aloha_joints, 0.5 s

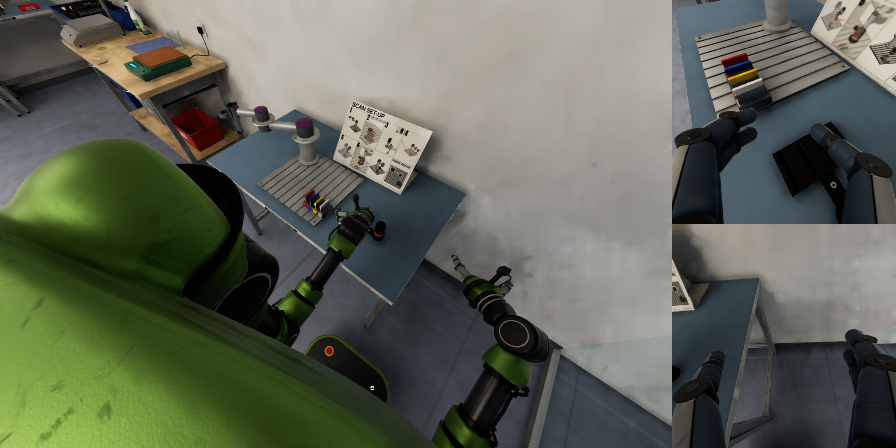R joints 0 -12 131 43 -70 72, 540 -149 1002, 82 0 -57, 0 -100 0, 126, tips 0 -75 146, 12 74 147, -12 74 147. L joints -1 -8 115 -12 -49 127, 554 323 917, 41 67 -62, 81 -58 -8, 58, tips 0 38 145, 12 -37 147, -12 -37 147. Torso joints 634. Base. Camera 89 42 1628, 45 33 -83, 59 -80 0
[-0.020, -0.145, 2.003, -0.213, -0.857, 2.214, 0.46, 0.000, 0.038, 0.145, 0.012, -0.037, 0.147, -0.012, -0.037, 0.147, -0.004, -0.217, 2.281, 0.751, -1.218, 1.258, 1.00, 0.000, -0.075, 0.146, 0.012, 0.074, 0.147, -0.012, 0.074, 0.147, 0.634, 0.000, 0.000, 0.000]

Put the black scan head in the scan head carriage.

[-0.160, -0.274, 2.080, 0.289, -0.733, 1.680, 0.46, 0.000, 0.038, 0.145, 0.012, -0.037, 0.146, -0.012, -0.037, 0.146, -0.003, -0.215, 2.279, 0.751, -1.218, 1.258, 1.00, 0.000, -0.075, 0.146, 0.012, 0.074, 0.147, -0.012, 0.074, 0.147, 0.634, 0.000, 0.000, 0.000]
